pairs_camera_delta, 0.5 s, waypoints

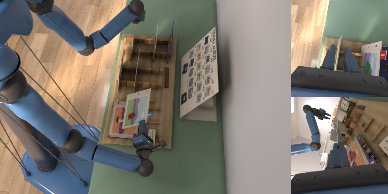R -13 122 1435, -5 -76 64, 52 53 67, 2. L -54 -436 1753, -5 2 100, 99 15 5, 24. Base. Camera 1399, 0 -57 -82

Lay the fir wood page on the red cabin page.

R: position x=-49 y=+37 z=+48 rotation rx=+2.6 ry=-24.7 rz=+16.9 grip=-2 | L: position x=+0 y=+0 z=+0 | base forward=+0 left=+0 turn_left=+0.0
